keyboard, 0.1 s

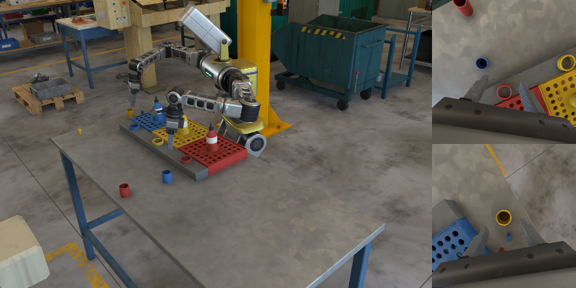R -504 814 2046, -22 97 -9, -34 1 94, 67. L -219 760 1442, -19 98 -1, -2 0 100, 66. Base. Camera 904, -2 47 88, 100 4 0

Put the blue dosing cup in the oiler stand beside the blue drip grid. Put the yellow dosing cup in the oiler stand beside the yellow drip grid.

R> a2 f7 s1 L> a1 f9 s19 q1
